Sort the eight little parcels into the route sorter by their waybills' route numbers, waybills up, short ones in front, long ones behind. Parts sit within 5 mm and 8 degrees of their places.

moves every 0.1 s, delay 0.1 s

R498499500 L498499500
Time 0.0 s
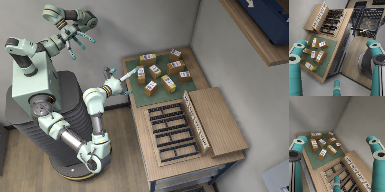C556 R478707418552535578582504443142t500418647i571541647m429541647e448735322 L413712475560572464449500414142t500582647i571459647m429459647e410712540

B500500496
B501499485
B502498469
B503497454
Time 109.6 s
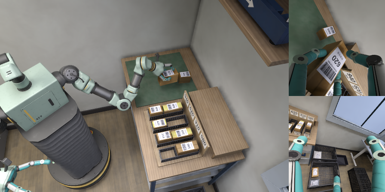C556 R403707290593535490487504401142t500418647i571541647m429541647e304735273 L541771474575563522560422518055t500533647i532483647m468483647e464785426

L499498427500502500500i481504495
L505498427500502500500m520504494
L510498428500502500500i480504494
L515499429499502500500i479505494m521504494
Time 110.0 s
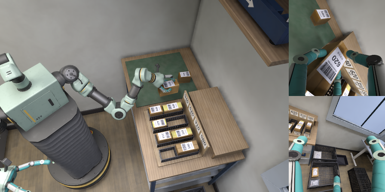C556 R403707290593535490487504401142t500418647i571541647m429541647e304735273 L542771451575563521561422517055t500533647i532483647m468483647e459785412

L518499430499502500500
L520501431500502500500i478505494m522504494
L521504432500502500500m523504493
L520510436500502500500i477504493
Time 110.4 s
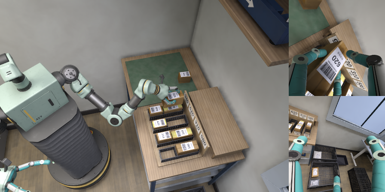C556 R403707290593535490487504401142t500418647i571541647m429541647e304735273 L548772429575563520561423516055t500533647i532483647m468483647e456782401

L519516441500502499500m524504493
L514522453500502499500i476504493
L510526466m525504493
L505524481i475505492m525504492
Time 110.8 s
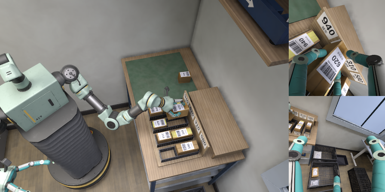C556 R403707290593535490487505401142t500418647i571541647m429541647e304735273 L554779413575563519561422514055t500533647i532483647m468483647e453782396

L502519491499501500500m526505492
Li474505492m526505492
Lm527505492
Li473505491m527505491
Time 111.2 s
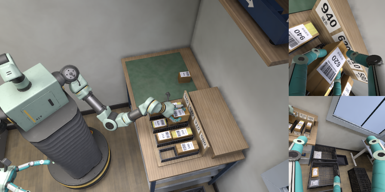C556 R403707290593535490487504401142t500418647i571541647m429541647e304735273 L555784410576563518561422514055t500533647i532483647m468483647e451784396

L499499501
Li472505491m528505491
hold
Li471505490m529505490
L500500502
L502502503499500501500m530505490
L502506503i470505490
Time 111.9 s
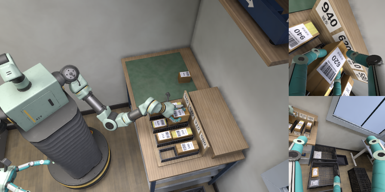C556 R403707290593535490487505401142t500418647i571541647m429541647e304735273 L555784410576563517561422514055t500533647i532483647m468483647e451785397

L501510503m530506489
L500517502i469505489m531506489
L499524501
L499529501i468505489
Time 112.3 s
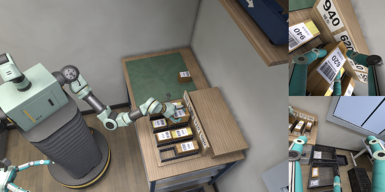C556 R403707290593535490487505401142t500418647i571541647m429541647e304735273 L555788411575564517562423515055t500533647i532483647m468483647e450786398

L499531501i468505488m532506488
L499529501
L499525501t500502500i469504488m531505488
L499518501t500509500i474501490m526502490
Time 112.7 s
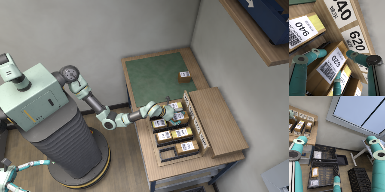C556 R403707290593535490487505401142t500418647i571541647m429541647e304735273 L555798411575564517562423515055t500533647i532483647m468483647e447790400

L499512501t500508500i475500491m525501491
L499505501i476500491m524501491
Li477502492m524501491
Lm523501492
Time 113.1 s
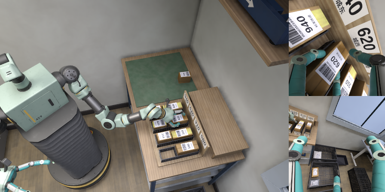C556 R403707290593535490487505401142t500418647i571541647m429541647e304735273 L555802411575564517562423515062t500542647i531480646m468481646e446792401

Li479501493m523501492
Li480501494m522501493
L499500501i481500494
Li482500495m521501494
Lt500506500i488496497m515497496
Li490496497m514496496
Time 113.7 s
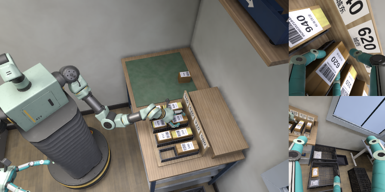C556 R403707290593535490487505401142t500418647i571541647m429541647e304735273 L555802411575564517562423515063t500543647i531480645m467480646e446792401

Lt500505500i492495498m512496497
Li494495499m511496498
Li495495499m509496498
Li497494500m507495499
Li498495500m506495499
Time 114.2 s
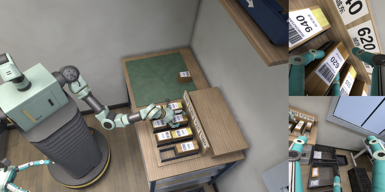C556 R403707290593535490487505401142t500418647i571541647m429541647e304735273 L555802411575564517562423515070t500548647i533476645m467478645e446792401

Li499495501m504495500
Li500496501m503496500
Li501496501m501496500
Li503500500m500496500
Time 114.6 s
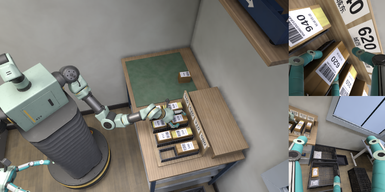C556 R403707290593535490487505401142t500418647i571541647m429541647e304735273 L555802411575564517562423515074t500548647i534471646m466474646e446792401

Li504501500m500496500
Li506504500m498499500
Lm497500500
L499495501i503503500m496501500
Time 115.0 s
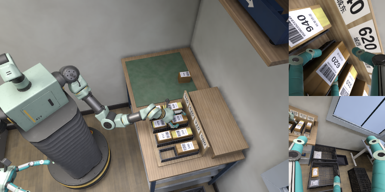C556 R403707290593535490487505401142t500418647i571541647m429541647e304735273 L555802411575564517562423515078t500548647i540475646m464472646e446792401

L499491501i502501500m495503501
L500480502m496503501
L500470504m497503500
L501462517
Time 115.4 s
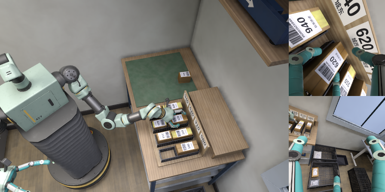C556 R403707290593535490487505401142t500418647i571541647m429541647e304735273 L555798411575564517562423515080t500548647i541476646m459475647e447790401

L502461533500501500500
L503467551
L504475562500502500500
L505484569500502500500
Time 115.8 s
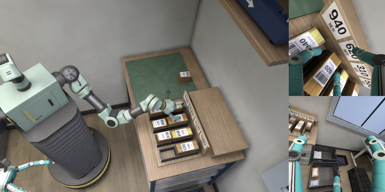C556 R403707290593535490487505401142t500418647i571541647m429541647e304735273 L556788423575564516562423514080t500548647i541476646m458476646e453788405

L505490572500503500500
L505493573
L505496573500502499500
L506497572500502499500
